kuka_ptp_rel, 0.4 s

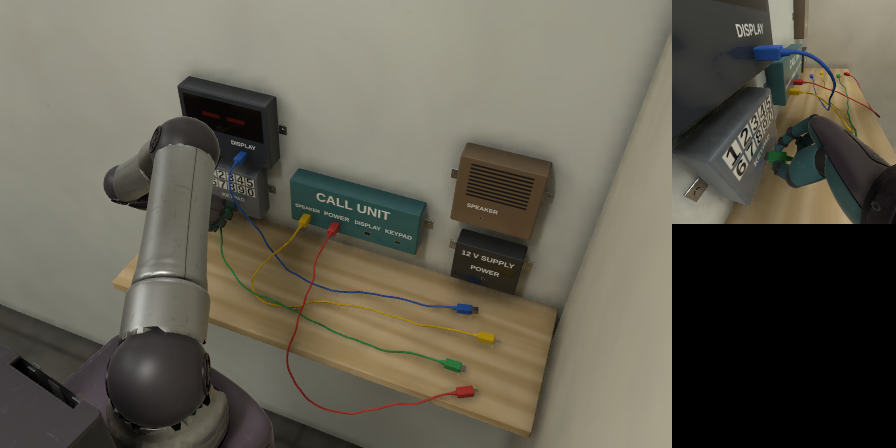R joints -35 78 34 64 89 -88 10, 567 357 71, 66 3 -75, 12 -99 7, 3, tips 16 34 124, 24 59 126, 7 45 63, -10 43 56, -22 42 51. Torso joints 792. Base. Camera -195 -396 990, 63 39 -67, 53 -85 1

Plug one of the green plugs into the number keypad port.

PTP_REL {A1 0.02, A2 1.01, A3 0.37, A4 -2.89, A5 0.68, A6 0.08, A7 -0.49}
GRIP(0.0)
SET_thumb({thumb_x 2.0, thumb_y 3.9, thumb_z -2.4})
SET_index({index_x 1.3, index_y -4.1, index_z -2.8})
